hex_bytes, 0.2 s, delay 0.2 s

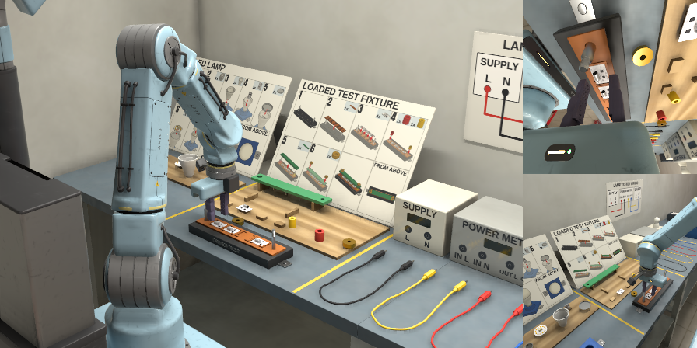R -96 678 1482, 0 100 0, 69 -1 72, 30. Camera 736, 0 37 93, 100 1 0

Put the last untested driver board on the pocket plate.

8919EF82F80080080091D
